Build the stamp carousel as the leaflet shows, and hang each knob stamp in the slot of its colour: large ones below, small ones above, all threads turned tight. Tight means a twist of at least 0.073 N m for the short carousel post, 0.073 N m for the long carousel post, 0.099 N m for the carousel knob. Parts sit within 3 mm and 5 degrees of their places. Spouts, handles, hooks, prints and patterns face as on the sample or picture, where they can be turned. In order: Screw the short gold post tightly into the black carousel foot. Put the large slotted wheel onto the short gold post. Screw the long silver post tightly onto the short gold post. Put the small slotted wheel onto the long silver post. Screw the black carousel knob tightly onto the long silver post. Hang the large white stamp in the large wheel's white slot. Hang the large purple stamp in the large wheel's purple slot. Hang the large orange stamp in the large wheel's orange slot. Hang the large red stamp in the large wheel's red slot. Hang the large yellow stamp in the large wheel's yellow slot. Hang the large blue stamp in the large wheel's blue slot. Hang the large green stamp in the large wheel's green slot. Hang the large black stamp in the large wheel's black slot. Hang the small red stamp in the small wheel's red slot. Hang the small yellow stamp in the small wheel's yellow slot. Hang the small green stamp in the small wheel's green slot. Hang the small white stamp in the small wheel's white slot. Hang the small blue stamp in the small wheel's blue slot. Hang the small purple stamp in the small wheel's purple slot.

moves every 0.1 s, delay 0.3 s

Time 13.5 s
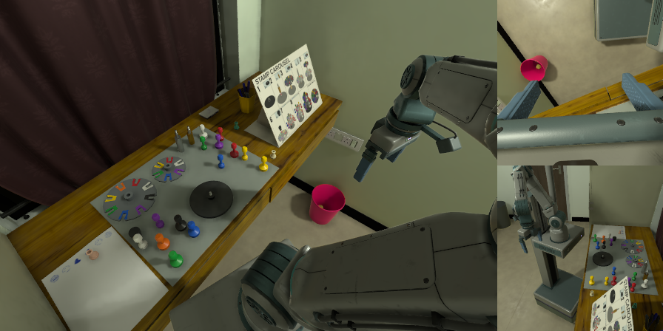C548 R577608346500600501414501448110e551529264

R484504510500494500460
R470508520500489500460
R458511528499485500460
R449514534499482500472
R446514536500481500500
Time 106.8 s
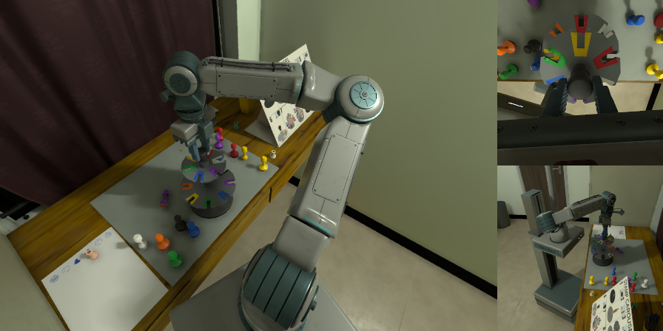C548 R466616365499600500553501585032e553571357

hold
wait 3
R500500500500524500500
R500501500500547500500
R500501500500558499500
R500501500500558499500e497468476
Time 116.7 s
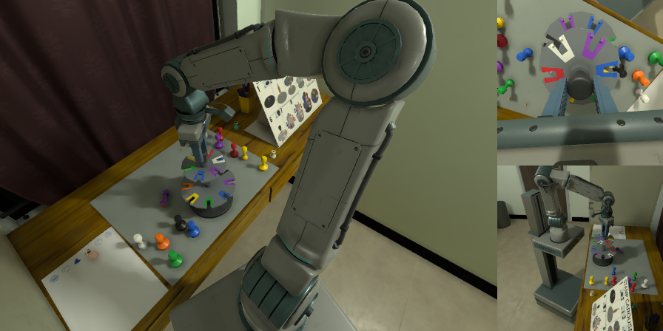C548 R467617365499600500466500406033e532527315

R501501499499559500500
R501501499499559499500
R500501499500559499500
R500501499500558499500e491499494
R501501499500559499500
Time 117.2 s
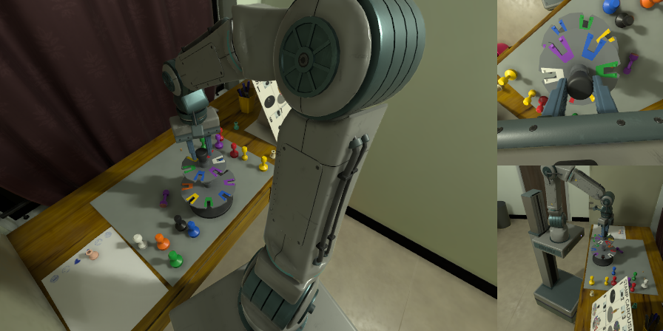C548 R467617365499600500401499483033e518522303

R501501499499559499500
R500501499499559499500
R500501499499558499500
R501501499499558498500
R501501498499559498500
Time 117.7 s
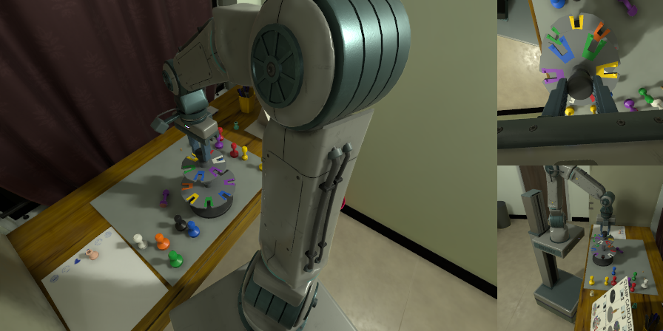C548 R466616365499600500436499577033e514521300

R501501498499559499500
R500501499499559499500
R500501499499547499500e502500504
R500501499499524499500
R501501499499507500500
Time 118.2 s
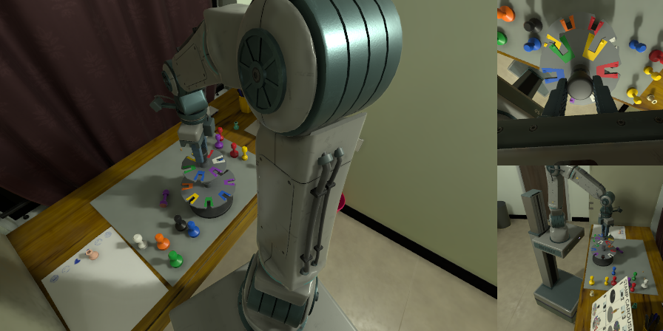C548 R467617365499600501534499594033e512521298

hold
hold
R500501499499499500509
hold
hold
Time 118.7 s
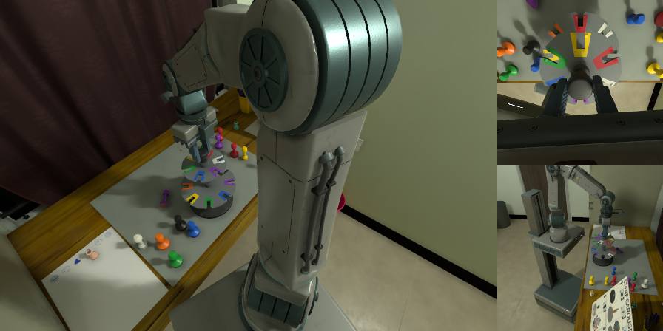C548 R467617365499600501554500584034e512521299

hold
R500499500500487500500
R500499500500465500500
R500500500500448500500
R500500500500442501500
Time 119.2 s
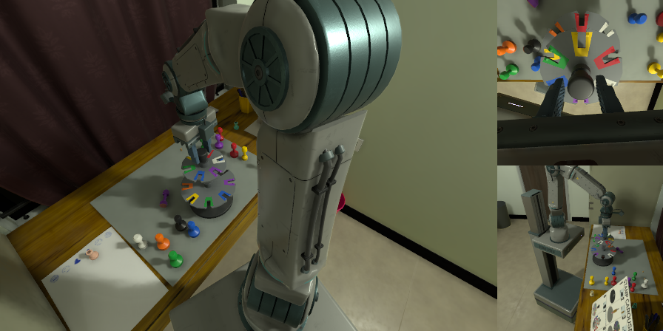C548 R467617365499600500548500588042e512521299

R500500500499441501500
R500500500500441500500e506501505
R500500500500441500500
R501500500500441501500
R500500500499440501500
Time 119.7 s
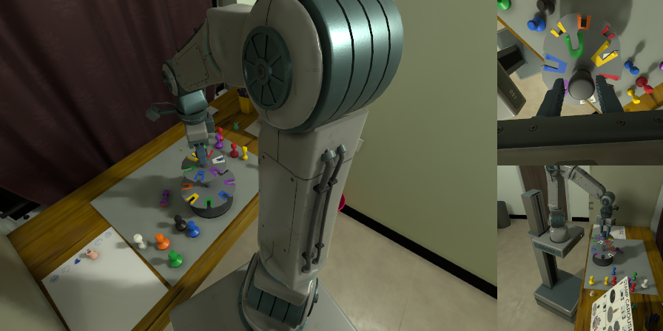C548 R466617365500600500454500589042e513521300

R500500500500441501500e508502506
R500500501500441500500
R501500500500441500500
R500500500500441500500e514503511
R500500500500441501500
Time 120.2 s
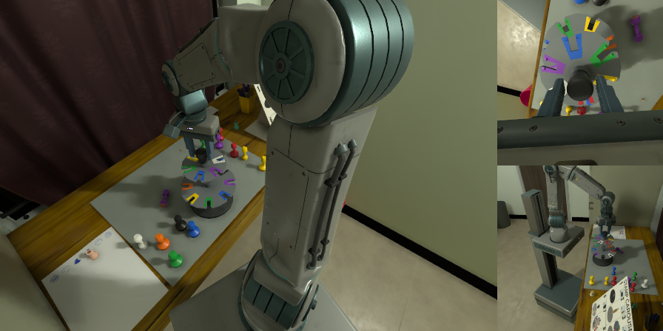C548 R467617365500600500400500505042e517522303

R501500500499441501500
R500500500499441500500e528511524
R499500500500441500500
R500500501500441501500
R501500500500441501500
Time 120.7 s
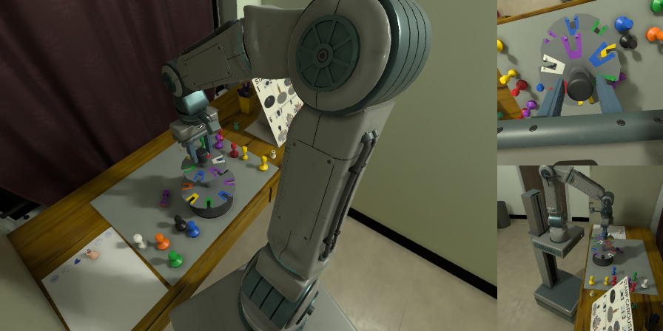C548 R467617365500600499446499416042e527525311

R500500500500441500500e531524535
R500500500500441500500
R499500501500441500500
R500500501500441500500
R500500500500441500500
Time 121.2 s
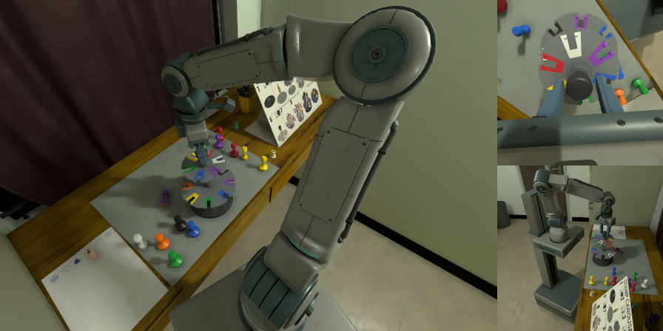C548 R467617365500600500547500412042e543536327

R500500500500442500500
R500500500499442500500
R499500500499441500500
R500501500500441501500
R500501500500441501500e506536527
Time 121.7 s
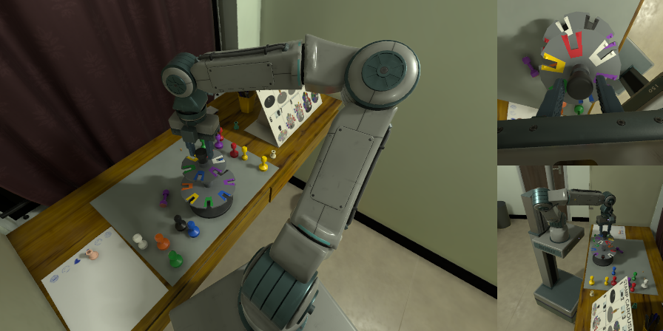C548 R467617365500600500600500496042e552551343

R500500500500441500500
R499500500500454500500
R500500500500476500500
hold
hold
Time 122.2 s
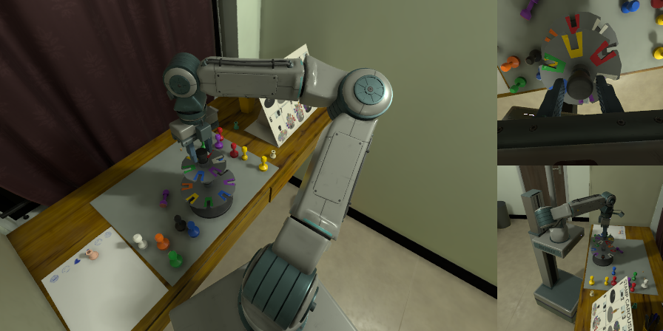C548 R466617365499600500558501581042e554568355

hold
R500500500500500500489
hold
hold
hold
R500500500500513500500
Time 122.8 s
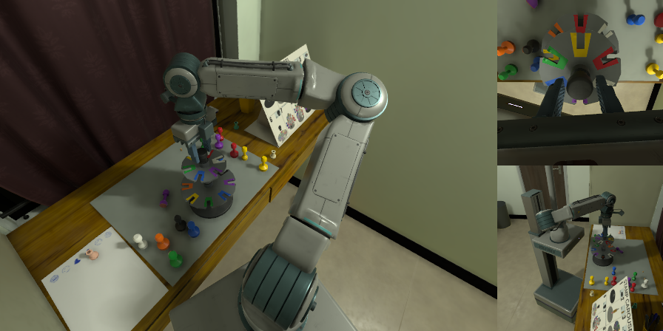C548 R467617365499600500553501585033e554569356

R500500500500535500497
R500500500500552500500e499473481
R500500500500558500500
R500500500500559500500
R500500499500559499500
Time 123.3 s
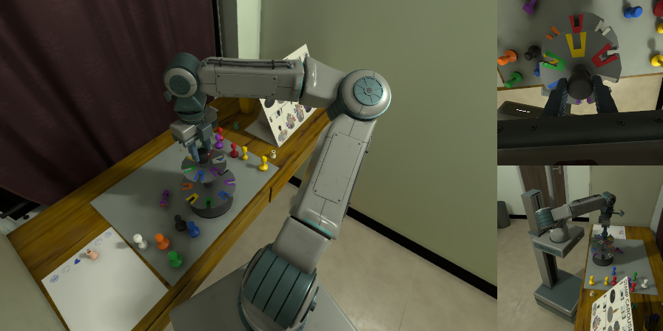C548 R467617365499600500577501564033e554562351

R500500499500559499500
R500500500500559500500
R501500500500559500500
R500500499500559499500e481471470
R500500499500559499500
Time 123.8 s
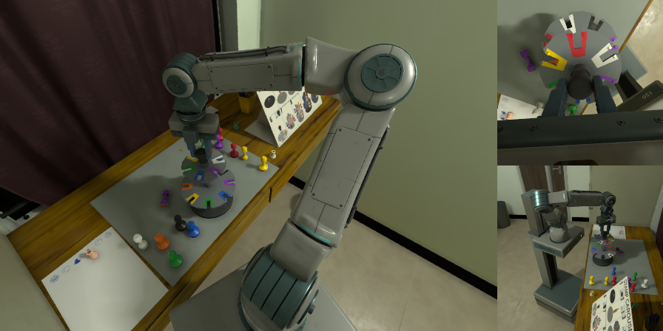C548 R466617365499600500594500466033e549545337

R500500499500559499500
R501500499500559499500
R500501499499559499500
R500501499499559499500
R500501499499559499500e469485473
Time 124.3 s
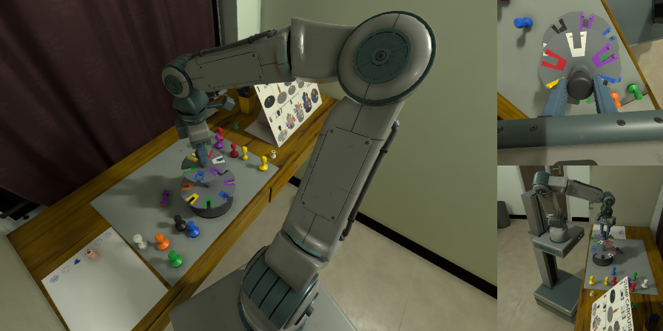C548 R466617365499600500507500400033e537530320

R500501499499558499500
R501501499499558499500
R500501499500559499500e479494484
R500501499500559499500
R501501499500559499500
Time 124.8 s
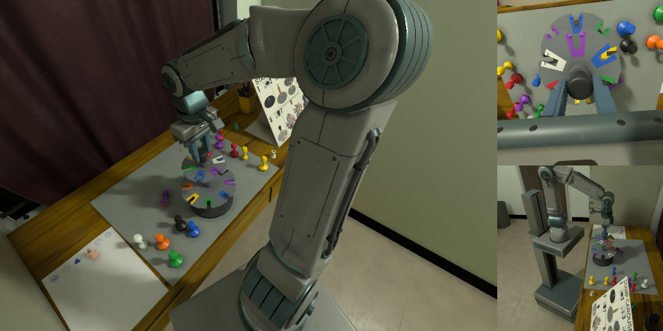C548 R466617365499600500424499436033e521523306

R500501499500558499500
R500501499500559499500
R501501499499559499500
R501501499499559499500e498500500
R501501499499558499500
